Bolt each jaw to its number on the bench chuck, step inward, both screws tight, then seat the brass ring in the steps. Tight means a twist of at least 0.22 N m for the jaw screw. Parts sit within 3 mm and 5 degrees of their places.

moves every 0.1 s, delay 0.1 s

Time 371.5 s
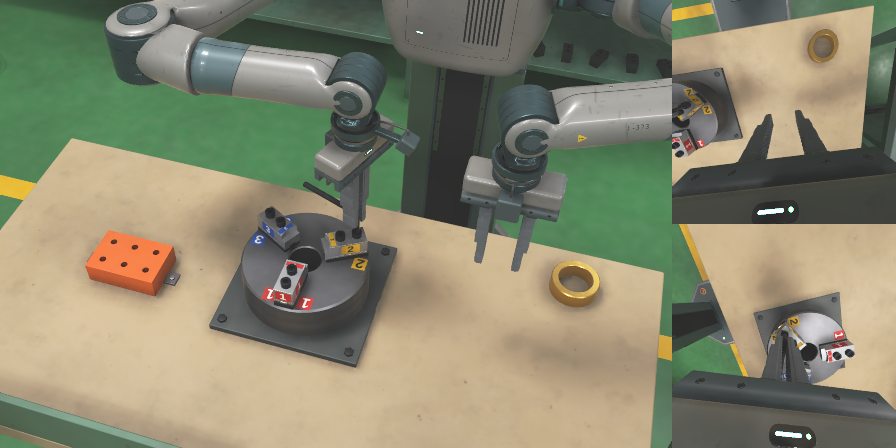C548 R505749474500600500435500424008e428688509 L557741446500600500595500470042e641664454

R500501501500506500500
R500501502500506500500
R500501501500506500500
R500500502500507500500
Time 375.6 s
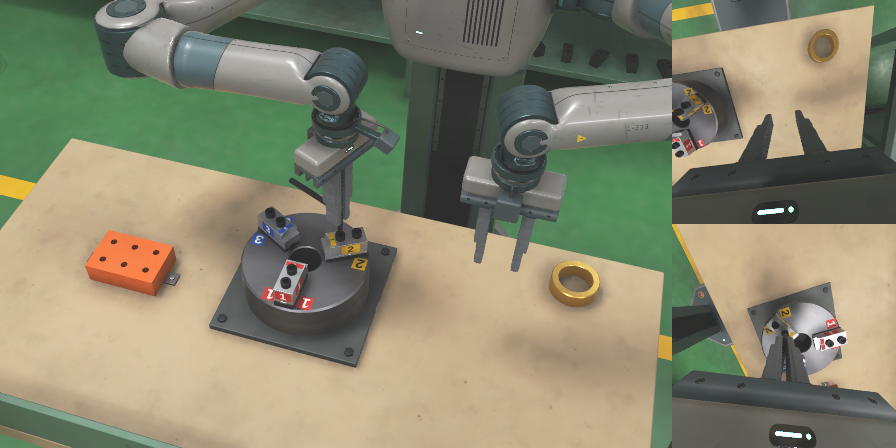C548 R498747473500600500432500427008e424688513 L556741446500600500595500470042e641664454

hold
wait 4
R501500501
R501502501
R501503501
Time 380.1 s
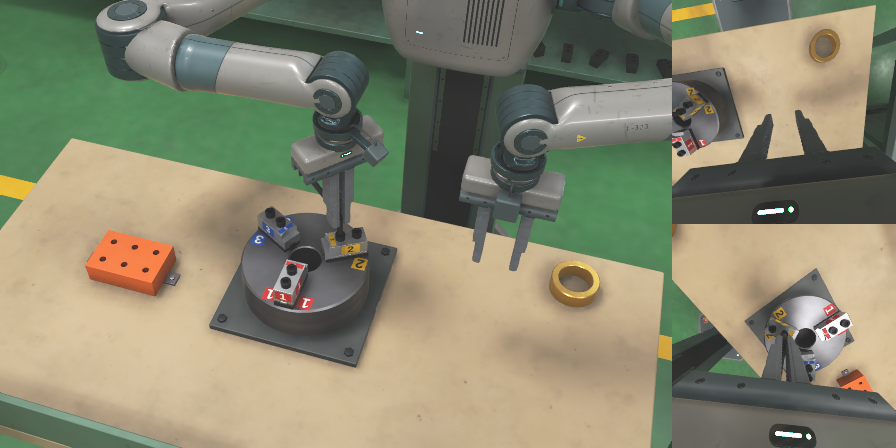C548 R498747473500600499413500451008e424689513 L555741447498600501595502470042e641664454

R500481501501502499500 L443481519506500520497e489509495
R497480498503507494500 L428477524508500525500e484513493
R494481495506513488500 L420474526509500528497e483516492
R490482489508522480500 L417472527509500529500e481521491
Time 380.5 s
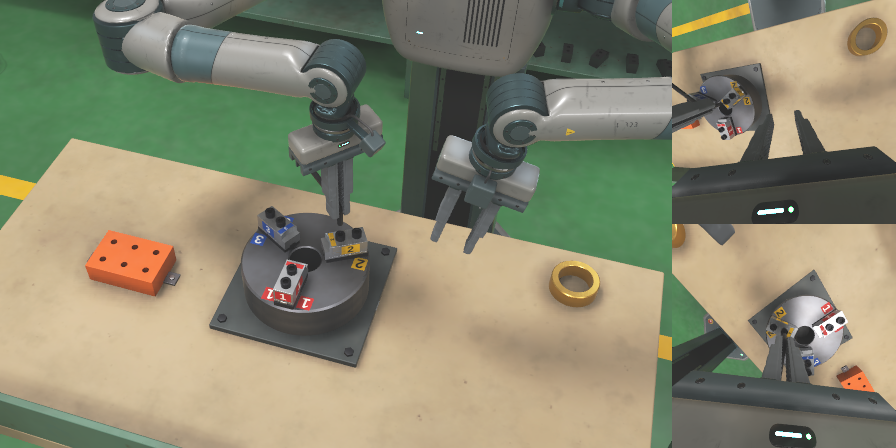C548 R498742473503600501411503455008e423686513 L537735453476597508592525471038e638666452

R488484484509529473500 L416470527509500530500e480523491
R486484479507535467500 L419470526509500529500e478526491
R485483476504536465500 L425471525508500528500e477526492
R484483474501536465500 L441476520507500523500
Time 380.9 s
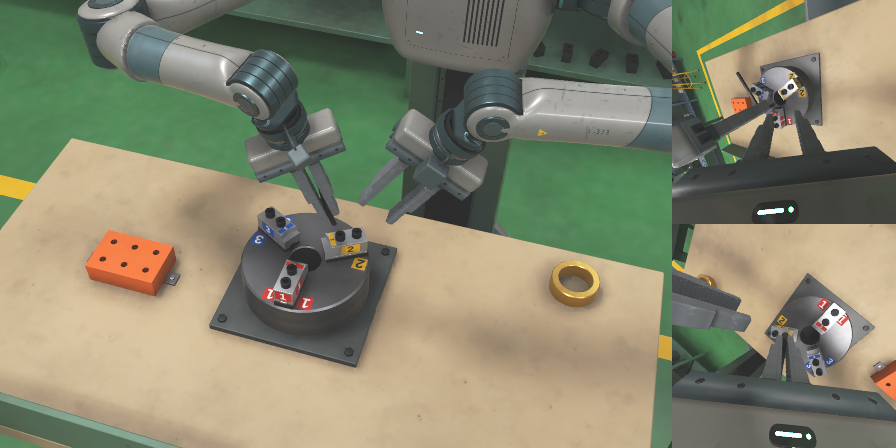C548 R494736467535594504407535487008e415691522 L509726461447583517579556475038e631672450

R484483474498534467500 L458482515505500517500
R487485478497528474500 L477490508
R491488484496520481500 L490494504
R496492492497511490500
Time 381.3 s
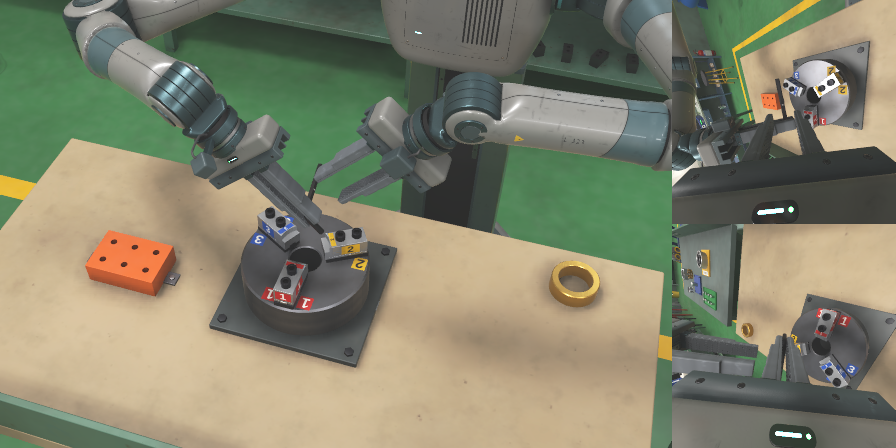C548 R489732459564575484427566518008e404701538 L495720466434572521568570478038e625679448

R499496497498505495500
hold
hold
hold
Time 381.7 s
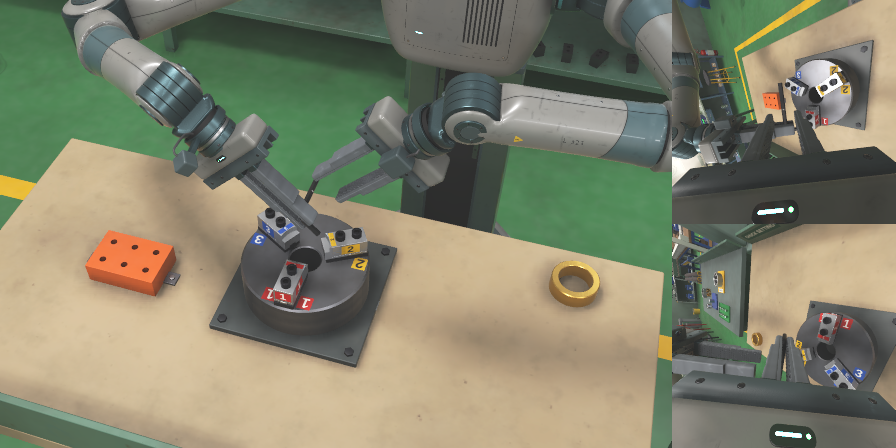C548 R488730457567570478433571521008e402703544 L495720466433571522568571479038e625679448

hold
hold
R502499501
L502499502
R502499501
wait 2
L498503502
L493507503
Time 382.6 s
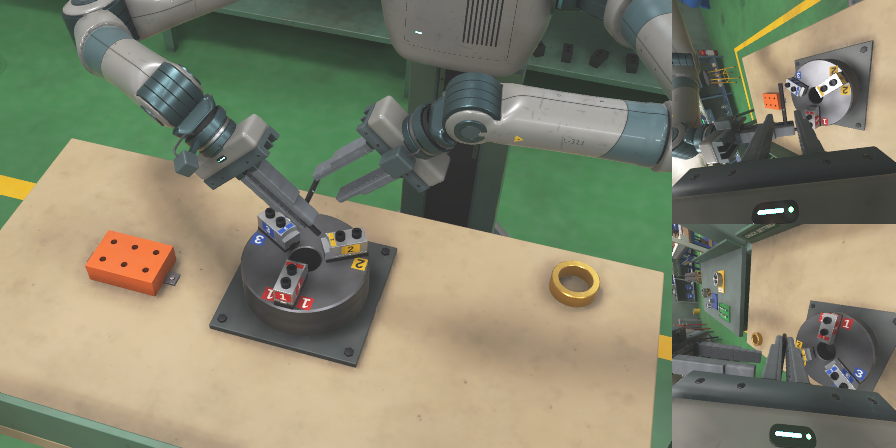C548 R488730457567571478433571521008e402703544 L495720466433571522568571479038e625679448

L488513505
L484517505
L484517506
L486514506
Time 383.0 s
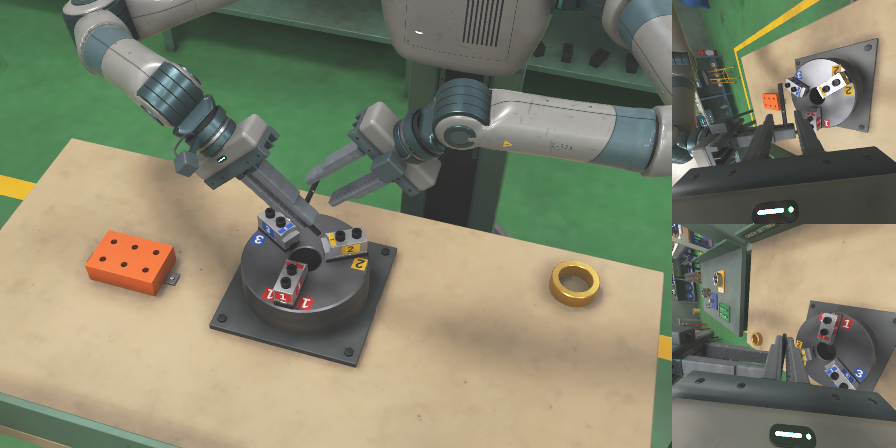C548 R488730457567571478433571521008e402703544 L492724467433571522568570479038e622681447

Le491504499
hold
L501500501
hold
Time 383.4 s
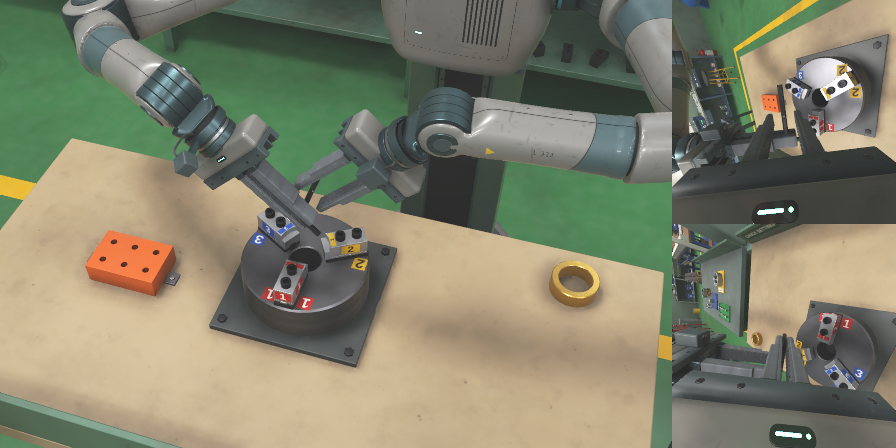C548 R488730457567571478433571521008e402703544 L488728468433571522568570479038e618682447

hold
L501499500500499501462
hold
L501499501
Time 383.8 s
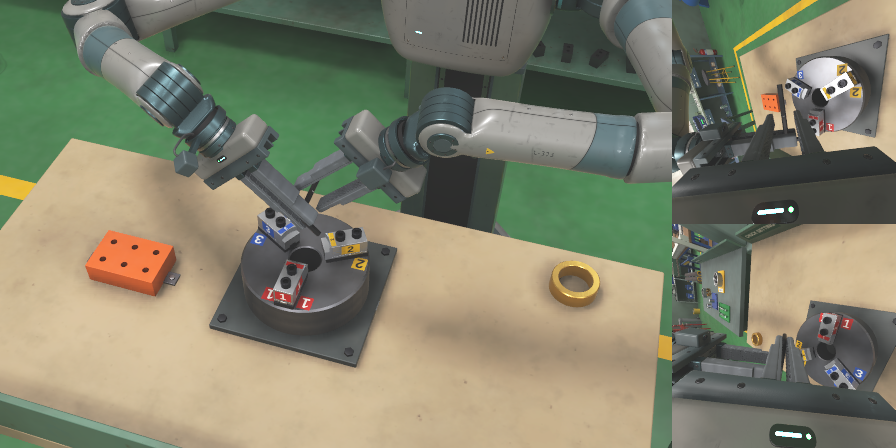C548 R488730457567571478433571521008e402703544 L488728468433571521567571479021e618682447

L501499502500500500500
L501499501
hold
hold
R502499501500500500528
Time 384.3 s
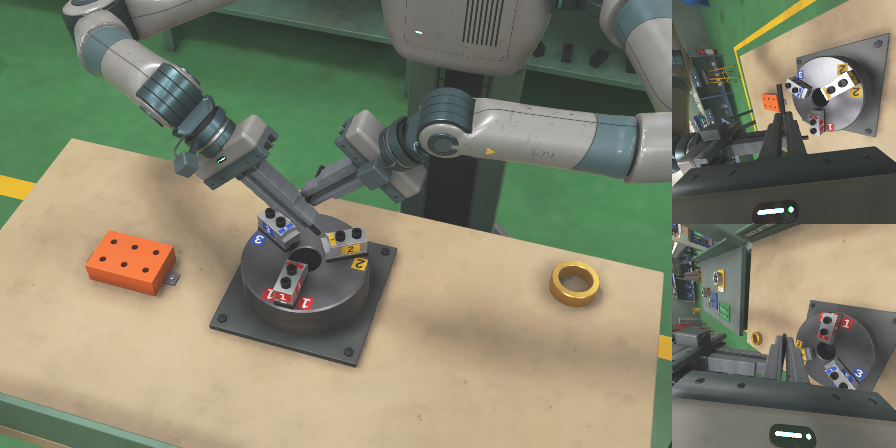C548 R488731457568571479433571521008e402703543 L488728468432571521567571479008e618683447

hold
hold
hold
R498496502
R493490503
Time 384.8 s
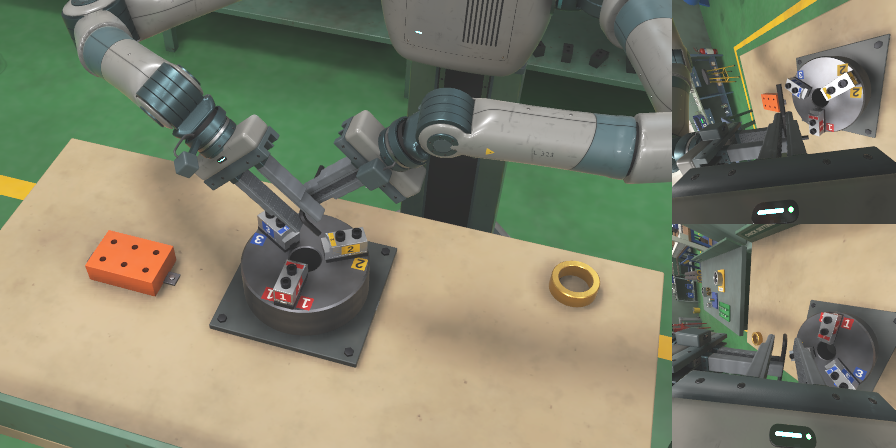C548 R488730457568571479433571521036e402703543 L488728468432571521568571479008e618683447

R482482507500501501500
R470476512500501503500
R457480518502500507500
R447492524504500512500
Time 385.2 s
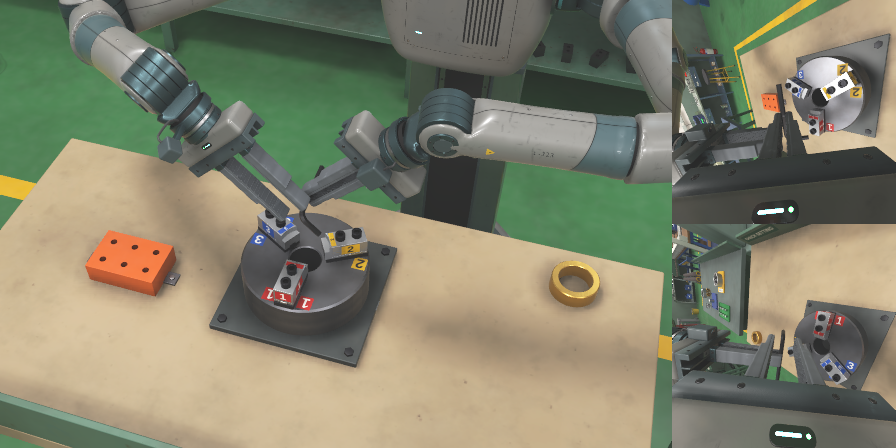C548 R481725459566572478432570522036e401701546 L488728468432571521567571479008e618683447

R438506529506500518503 L504499499500497500500
R432516533507500522500 L509501494499493499500
R430520535507500524504e491485525 L517503486499483496500
R430521536508500524500e493487524 L528507478499473493500
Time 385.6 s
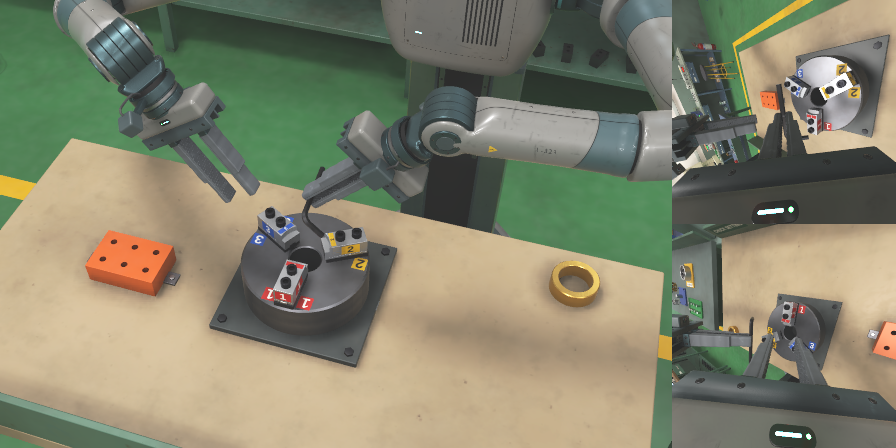C548 R460727469551584483419554525041e397695555 L489728467432571518569570482008e619682447

R431520536508500524500e493488523 L538509471500463491500e521476505
R431520535508500524500 L546511464501455490500e518486504
R430520535508500524503 L551512460502450489500e511491503
R431520534508500524500 L555512458504447489500e503489503
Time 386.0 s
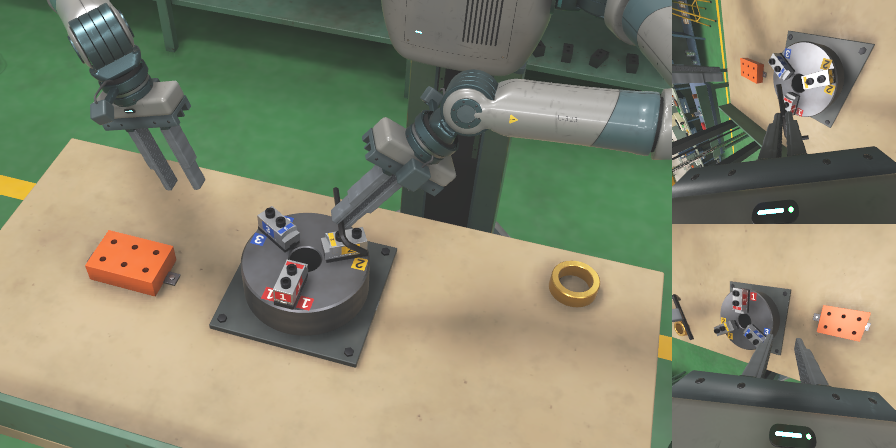C548 R437734480527596491409528529044e394691564 L501732457438578490577563514008e626675449

R436517531507500522500 L557512459505445489500
R450513525505500517500 L559512460507444489500
R466508518504500512500 L560513462509444490500
R483504510 L561513464510444492500
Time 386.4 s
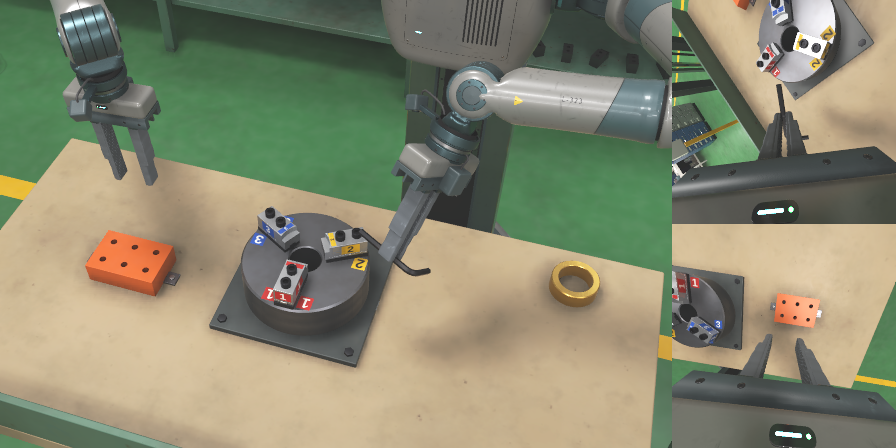C548 R417740490504600498405505530044e392690571 L519736443463586464560551562008e627671449

R493501504 L561513465511444494500e499498500
L561513467512444495500e502500500
R501499501500500501500 L560513469513445497500e506504500
L558512471513445499500e510508500
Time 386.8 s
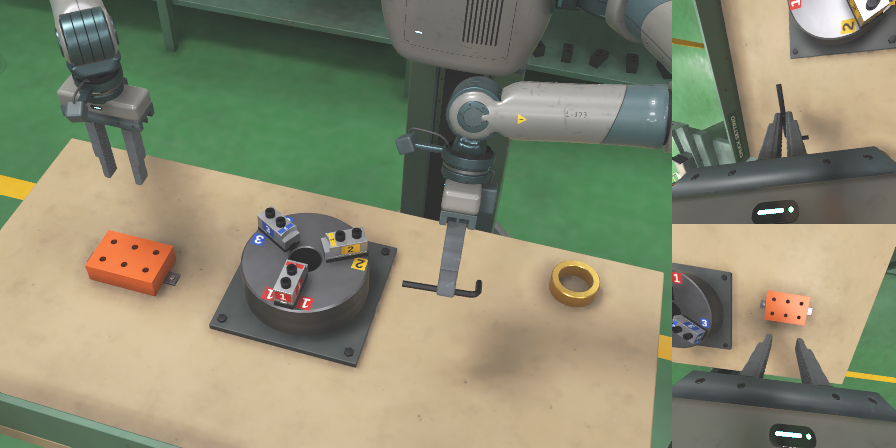C548 R413741492501600500405501530044e392690573 L539741431494592462512538592008e627670450

L557513471513445502500e516510501
L555512471512445504500
L554512471511445506500
L552512471510445507500
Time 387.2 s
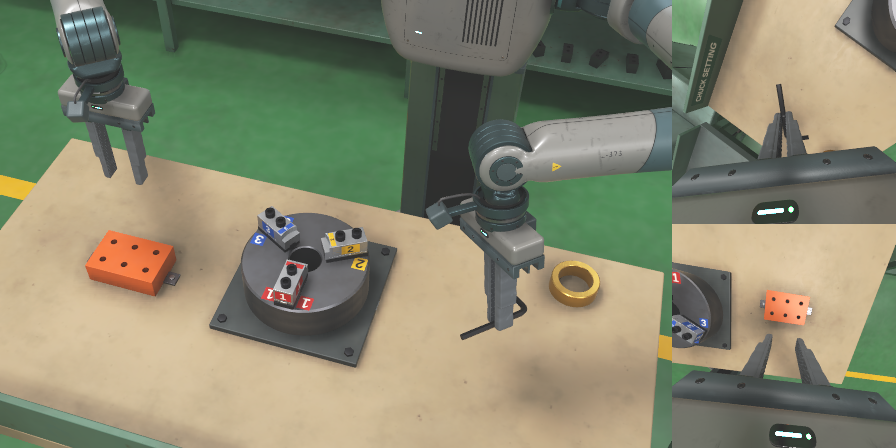C548 R413741492500600500405500530044e392691573 L557745421511597479453524585008e633673450

L551512471508445509500
L550513471507446510500
L547516471505448510500e531515508
L541525474503455510500
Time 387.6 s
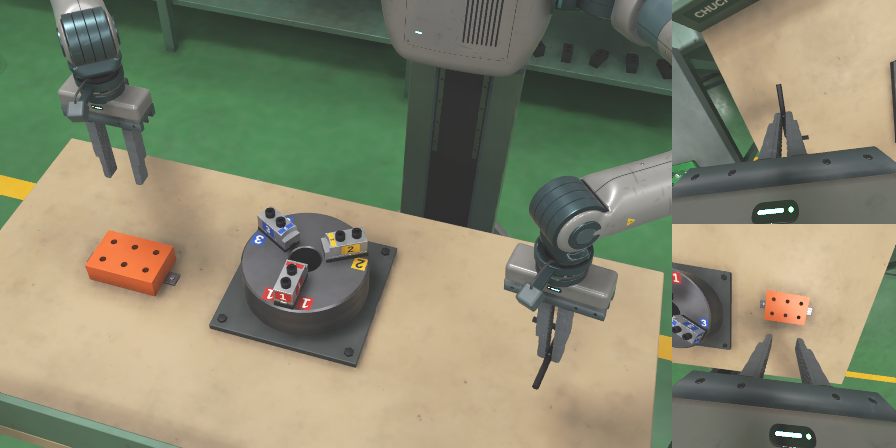C548 R413741492500600500405500530044e392691573 L574750411508600496409509541008e643679452

L532536479501464508500
L521551486500476505500
L512561492500486503500
L506565497
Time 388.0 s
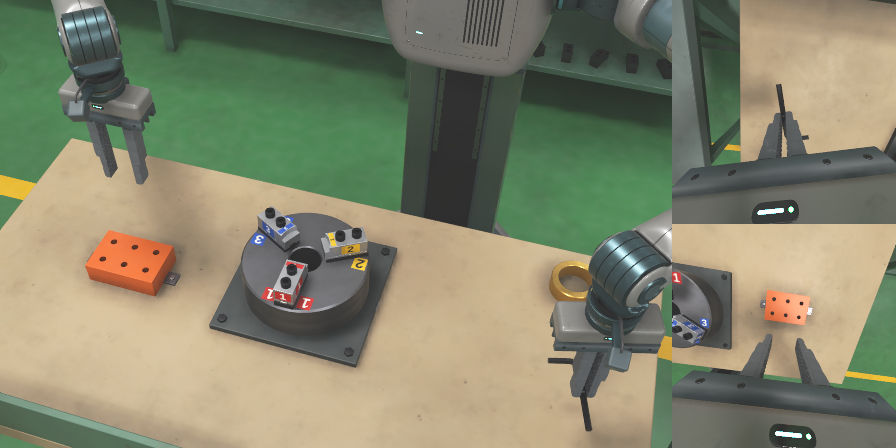C548 R414741492500600500405500530044e392691573 L584763404501600500400501502008e652685454

L503559499e496529499
L501545501
L501530501
L500518502
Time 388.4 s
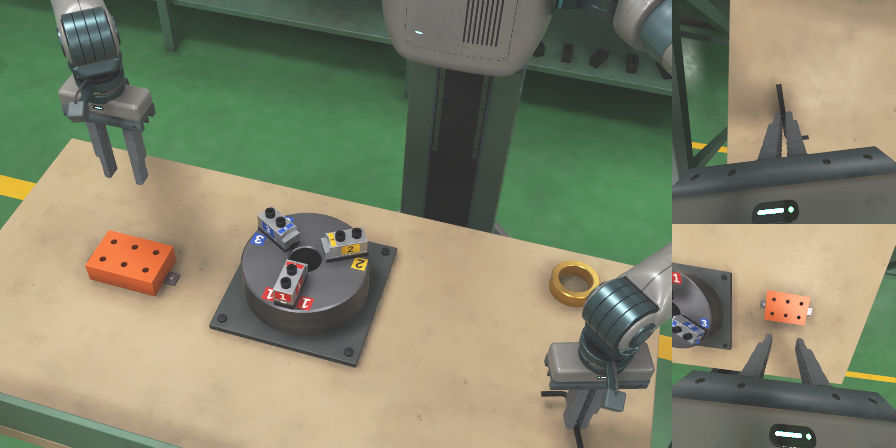C548 R414741492500600500405500530044e392691573 L585782403500600500400500499008e651696454

L500511501
L500506501
hold
L501501501
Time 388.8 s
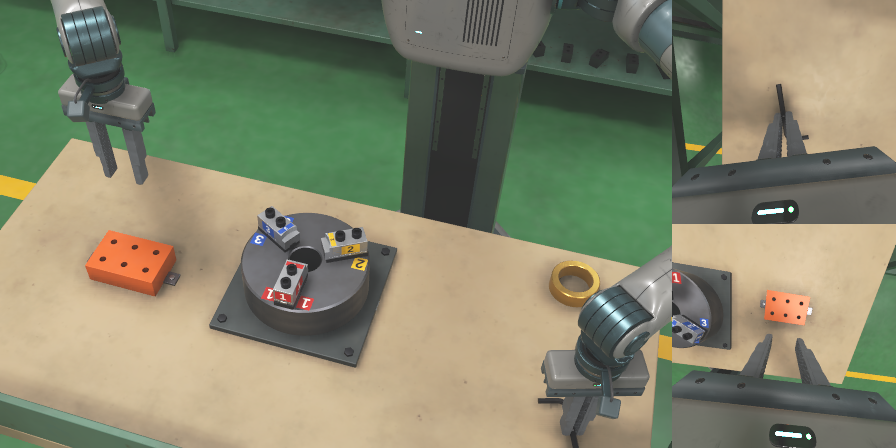C548 R413741492500600500405500530044e392690573 L584786403500600500400500499008e651698454

R501499500
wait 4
R500499500
hold
hold
hold
L501499501
hold
hold
hold
R501498501 L501499501500500500518
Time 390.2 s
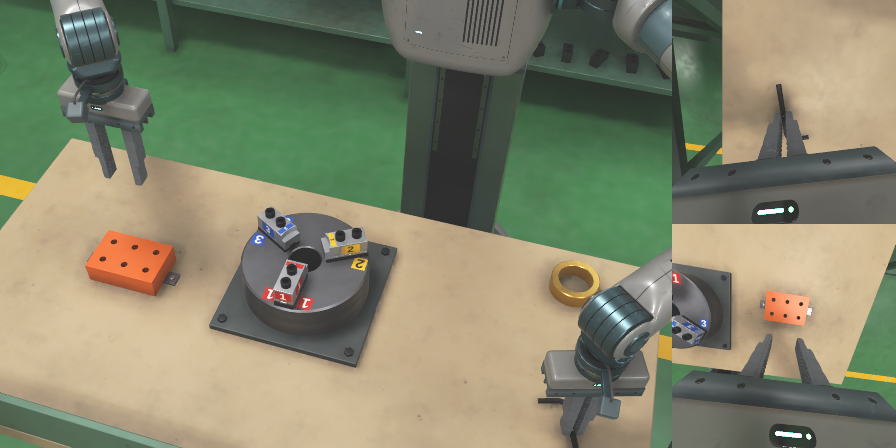C548 R413741491500600500405500530044e392691573 L584786403500600500400500499008e651698454

hold
hold
hold
L500498501
L501492501
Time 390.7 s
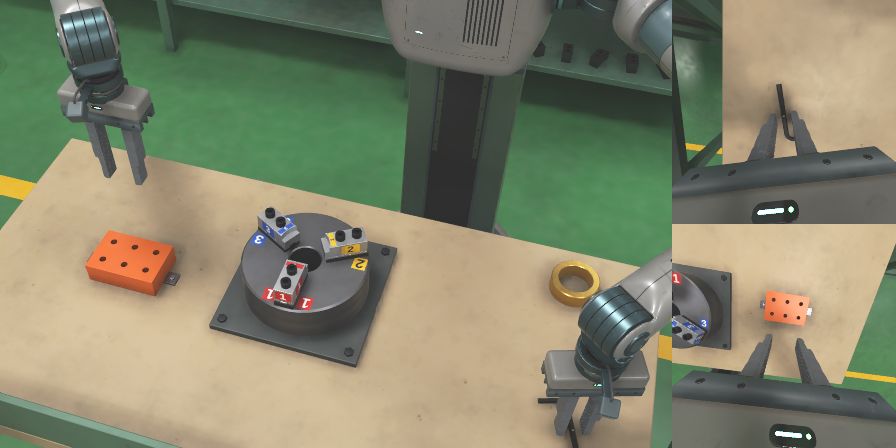C548 R413741491500600500405500530044e392690573 L584786403500600500400500499026e651698454

L501485502500500500504
L503475508500501500500
L504469517500502500512
L507472533500504500500
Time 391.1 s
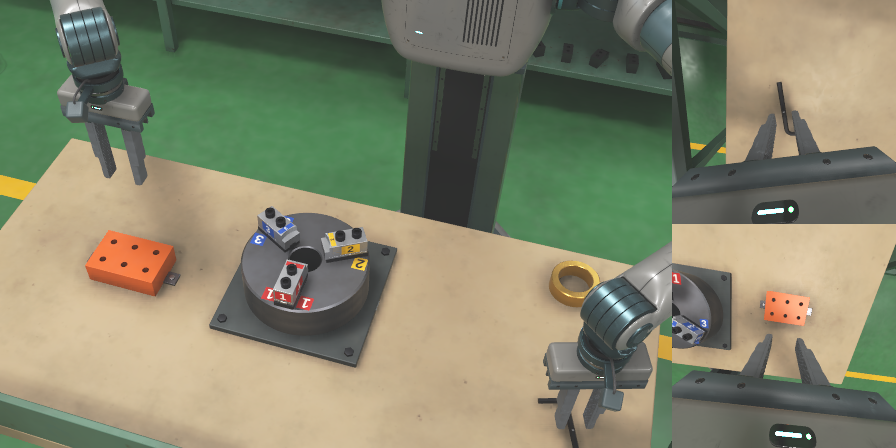C548 R413741491500600500405500530044e392690573 L585781404500600500400500500041e652696454

L510481547500506500514e528488512
L513491561500508500500
L515496569501510500514
L515498574501511500500
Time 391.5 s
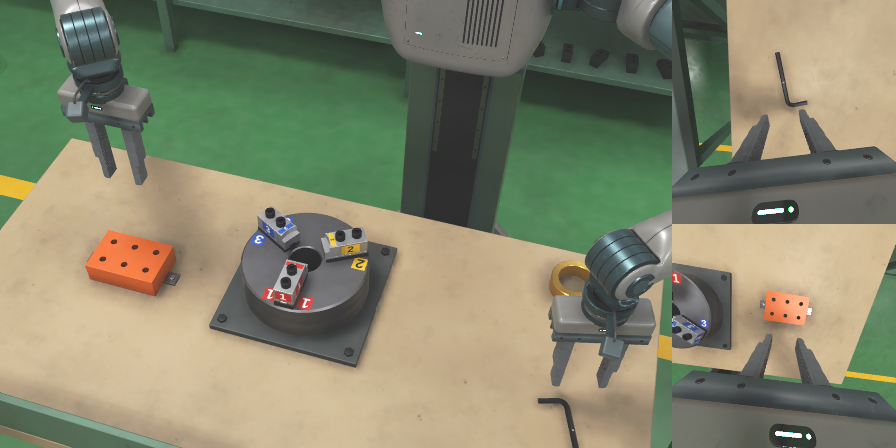C548 R413741491500600500405500530044e392691573 L588774419500600499400500507069e661692458

L516499575501511500515
L515499576501510500500e530498519
L515499576501510500512
L514499573501510500500
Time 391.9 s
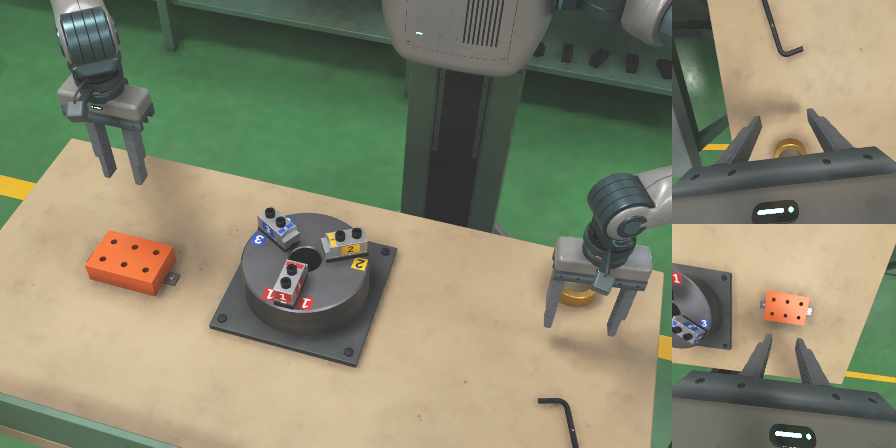C548 R413741491500600500405500530044e392691572 L593774444500600499402500519096e673692465

L514499568501510500505
L511499554501508500500
L508499539
L505500523502503500500
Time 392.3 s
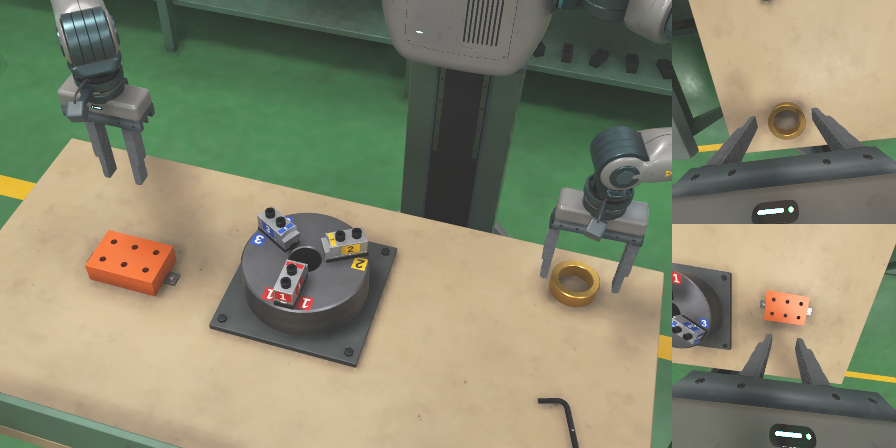C548 R413741491500600500405500530044e392691572 L597774465500600499404500529102e680692471

hold
L501500504501501500500
hold
hold
hold
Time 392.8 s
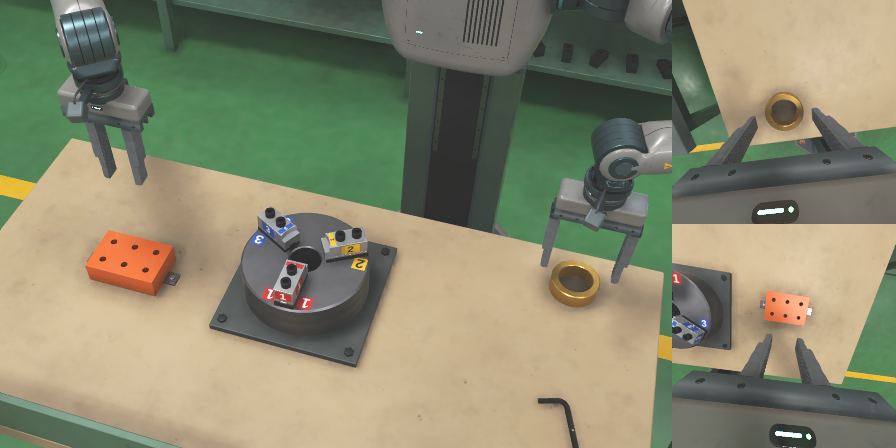C548 R413741491500600500405500530044e392691572 L598774468500600500405500531102e682693472

hold
hold
L500499500
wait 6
L500508501
L500517501
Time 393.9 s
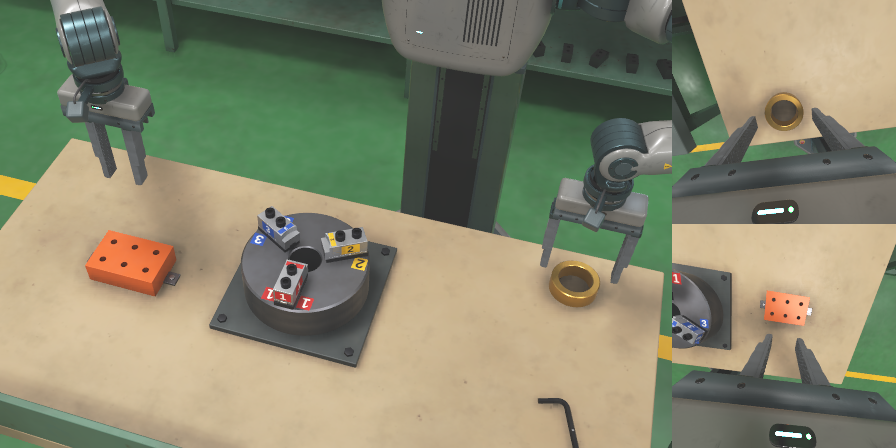C548 R413741491500600500405500530044e392691572 L597774468500600500405500531102e681693472

L500524501
L500524501
L500516501
L501508501
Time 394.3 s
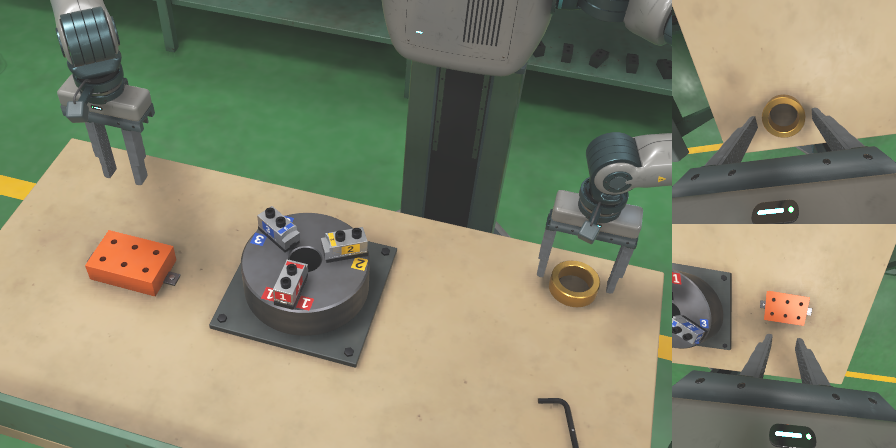C548 R413741491500600500405500530044e392691572 L597781468500600500405500531102e681696471

hold
hold
hold
L500499501500500500460
L500499501500500500460
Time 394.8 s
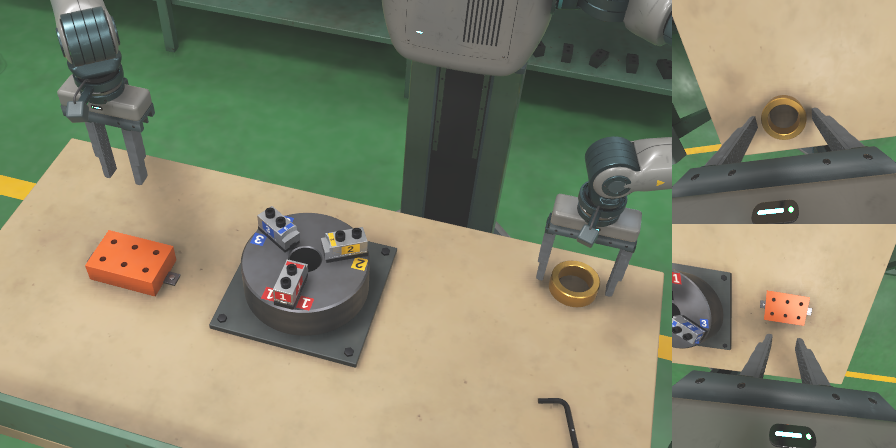C548 R413741491500600500405500530044e392691572 L597782468500600500405500531102e681698471

L500499501500500500460
L500499501500500500490
L500495501500500500490
L500488501500500500490e500492499
L500472500e502484500
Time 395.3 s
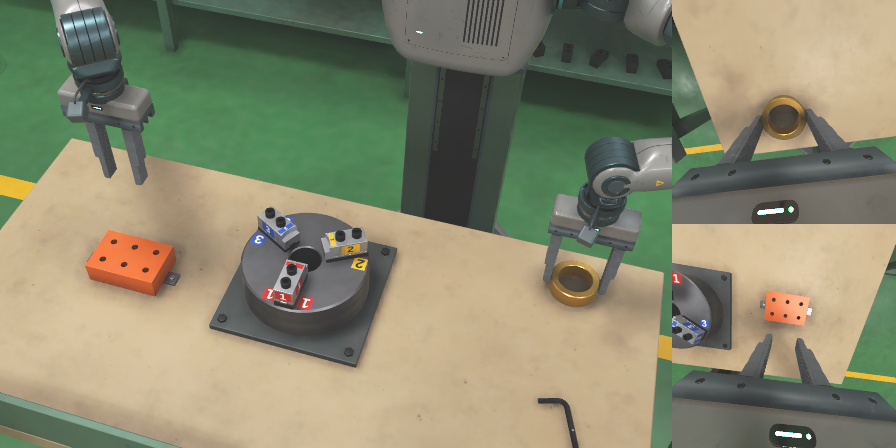C548 R413741491500600500405500530044e392691572 L597782468500600500405500531079e680698471

L499453500e502475500
L493437501e497467497
L483431502
L469435501
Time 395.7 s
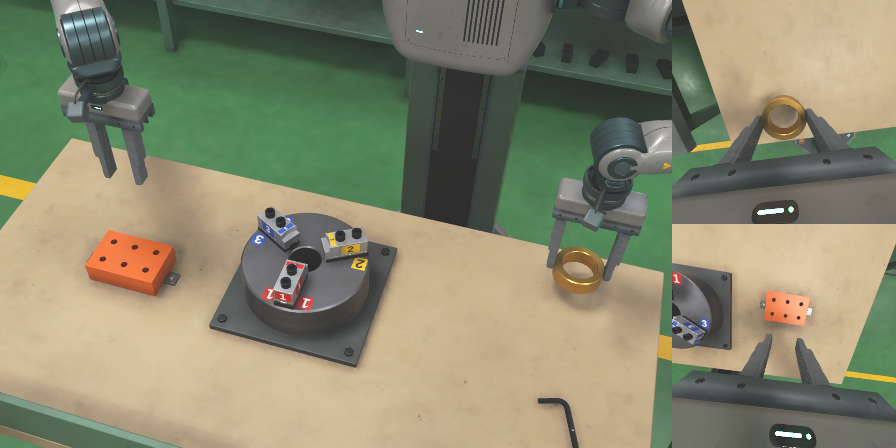C548 R413741491500600500405500530044e392690572 L597770468500600500405500531079e681691471

L453446501
L440461501
L430476501
L426486501e422487464
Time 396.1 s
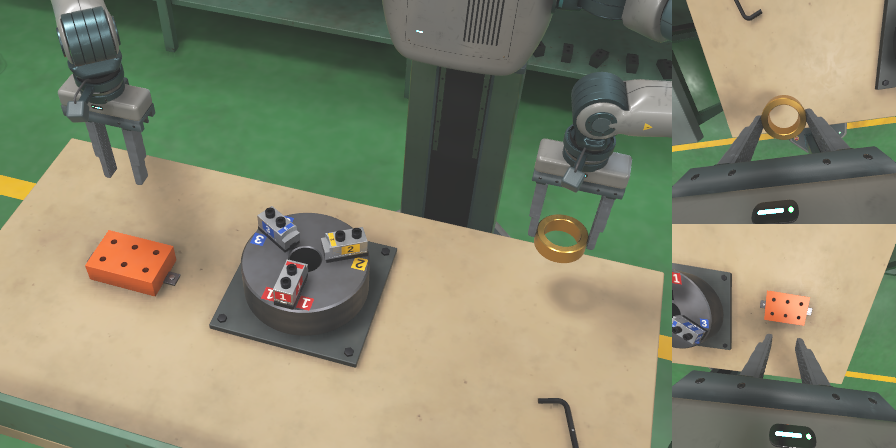C548 R413741491500600500405500530044e392690572 L583752468500600500405500531079e668680462

L424492502e420490469
L424494502e420492475
L424494502e420493481
L424494501e420494487
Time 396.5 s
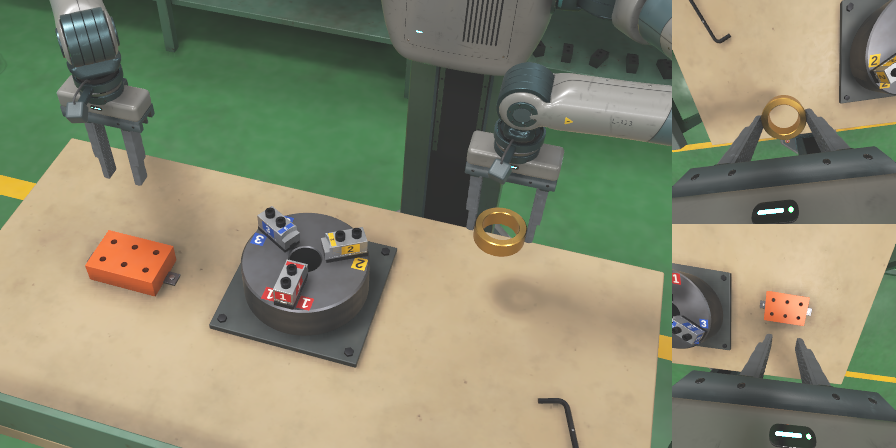C548 R413741491500600500405500530044e392690572 L558749468501600501405501531079e641676451

L423494501e421495492
L423494501e423498496
L424494501e424498501
L424494501e426500505
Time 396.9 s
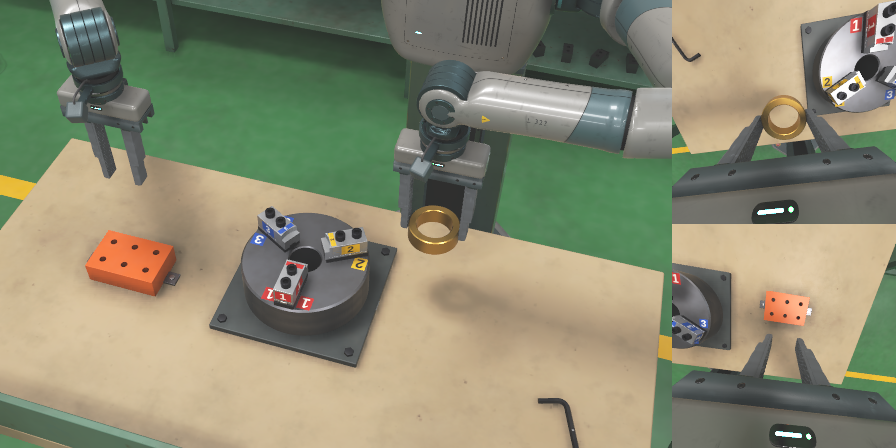C548 R413741491500600500405500530044e392691572 L532748469501600501405501531079e614674448

L425495501e427501509
L425494500e428502513
L426495500e430502517
L434497500e438505518
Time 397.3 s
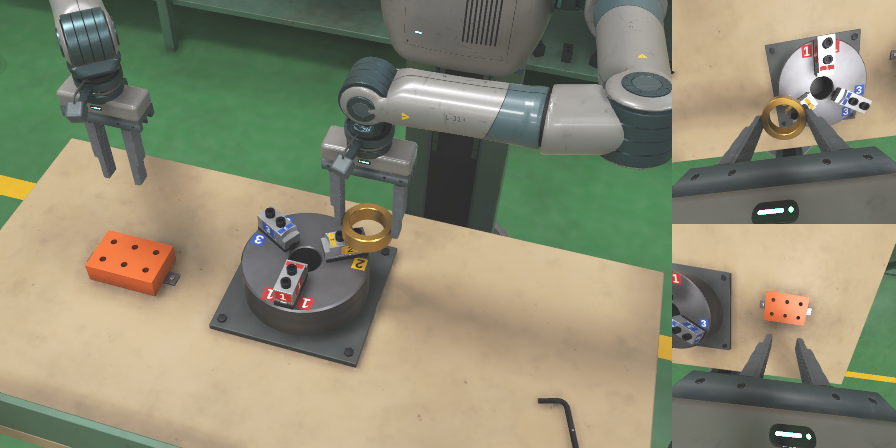C548 R413741491500600500405500530044e392690572 L507747469501600501405501531079e589674450

L447500500e449506517
L464506500e466509512
L481512499e480510507
L493513499
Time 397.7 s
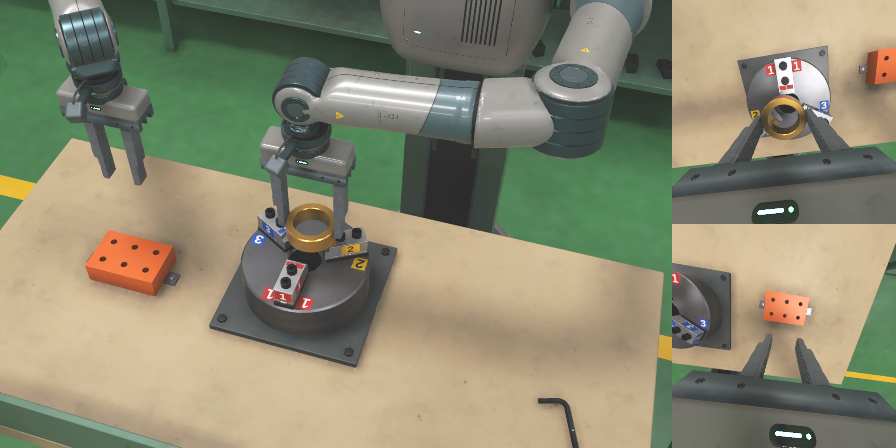C548 R413741491500600500405500530044e392690572 L487747469501600501405501531079e571676456

hold
hold
hold
hold
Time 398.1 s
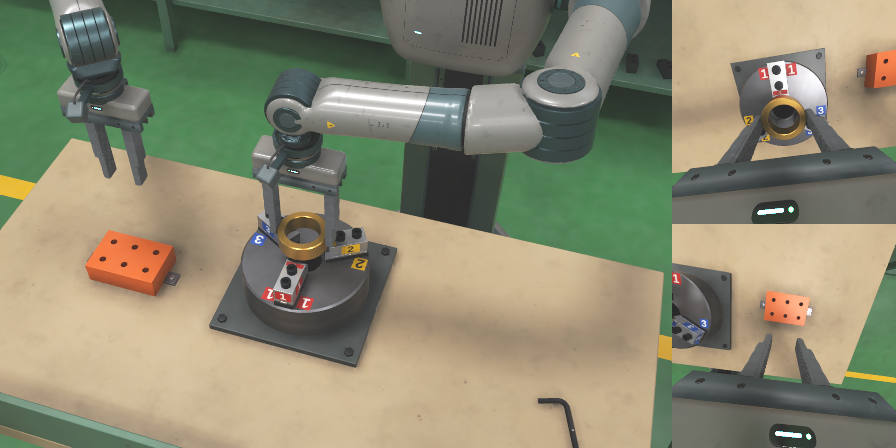C548 R413741491500600500405500530044e392690572 L485751469500600500405500531079e569678456

hold
hold
L503497500
hold
hold
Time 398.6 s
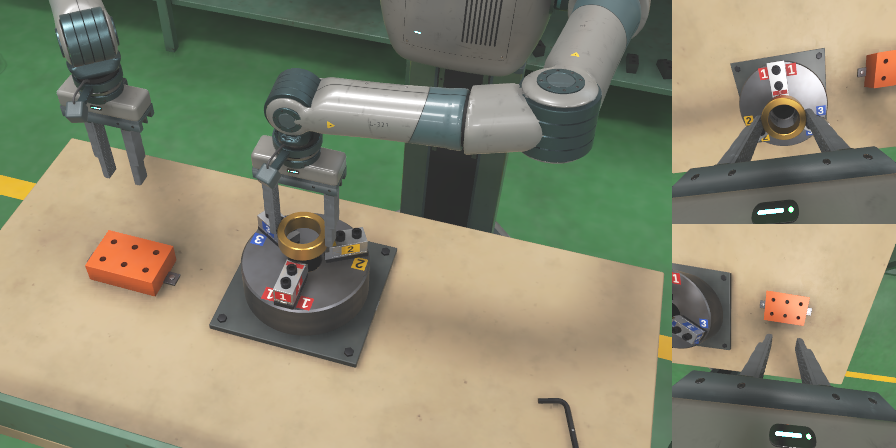C548 R413741491500600500405500530044e392690572 L485751469500600500405500531079e569678456

hold
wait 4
L502500502
L502504503
L502507503
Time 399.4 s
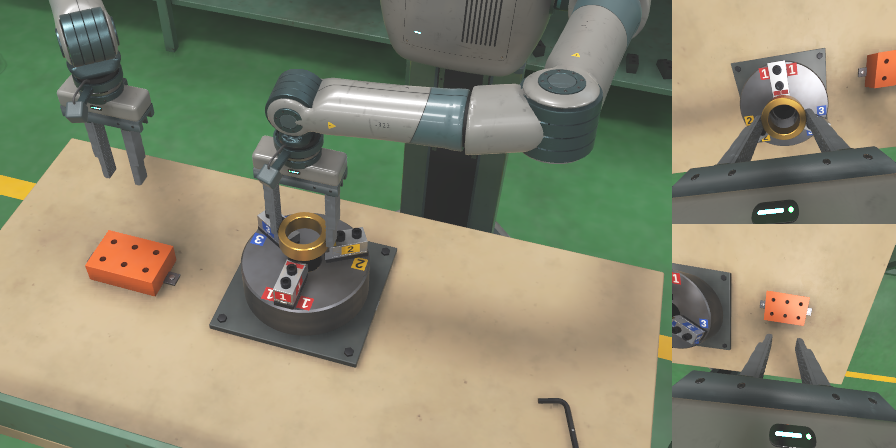C548 R413741491500600500405500530044e392690572 L485752469500600500405500531079e569678456

L501508502
L501507501
L501507501
hold
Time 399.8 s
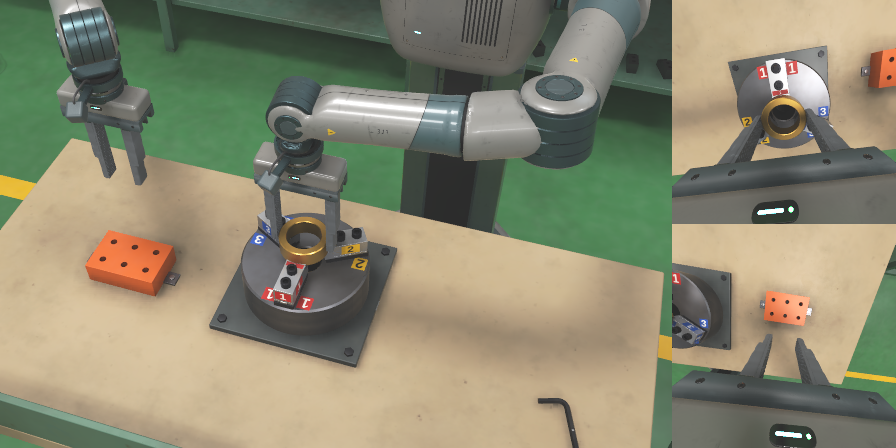C548 R413741491500600500405500530044e392690572 L485755469500600500405500531079e569680456

hold
hold
L501497501
hold
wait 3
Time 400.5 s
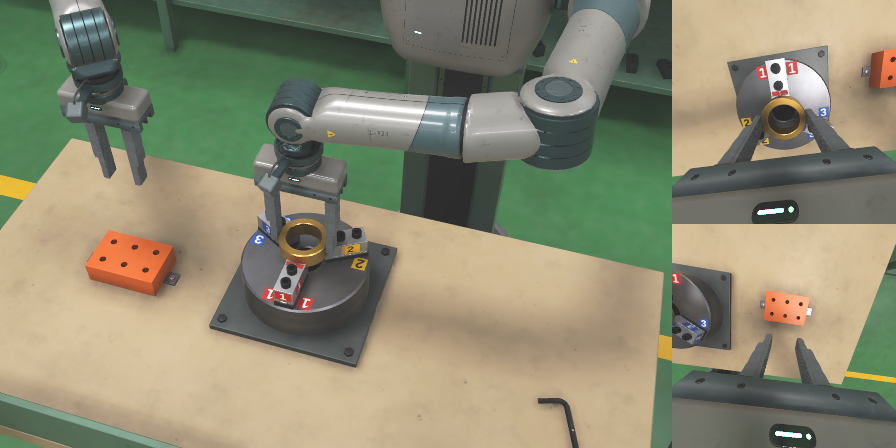C548 R413741491500600500405500530044e392691572 L485756469500600500405500531079e569681456

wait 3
L502497501500500500519
L502499501
hold
L502497501
